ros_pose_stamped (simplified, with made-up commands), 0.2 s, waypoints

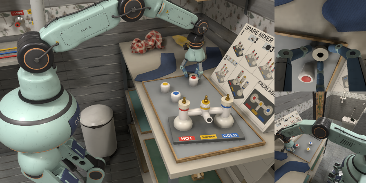R 598 270 29, -1 0 -100, 99 -13 -1, 47, tips 0 -31 146, 27 15 146, -27 16 146. Base. Camera 366 -806 645, -4 84 -54, 100 1 -6
pose: {position: {x: 0.5983, y: 0.2701, z: 0.0286}, orientation: {x: -0.753, y: -0.658, z: 0.003, w: 0.002}}
gripper: {position: 0.0471}
thumb: {thumb_x: 0.0000, thumb_y: -0.0314, thumb_z: 0.1461}
index: {index_x: 0.0274, index_y: 0.0154, index_z: 0.1462}
middle: {middle_x: -0.0274, middle_y: 0.0161, middle_z: 0.1464}
base: {forward: 0.0000, left: 0.0000, turn_left: 0.000}

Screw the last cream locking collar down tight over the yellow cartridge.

pose: {position: {x: 0.5982, y: 0.2701, z: 0.0286}, orientation: {x: -0.753, y: -0.658, z: 0.003, w: 0.003}}
gripper: {position: 0.0427}
thumb: {thumb_x: 0.0000, thumb_y: -0.0274, thumb_z: 0.1461}
index: {index_x: 0.0234, index_y: 0.0134, index_z: 0.1462}
middle: {middle_x: -0.0234, middle_y: 0.0142, middle_z: 0.1464}
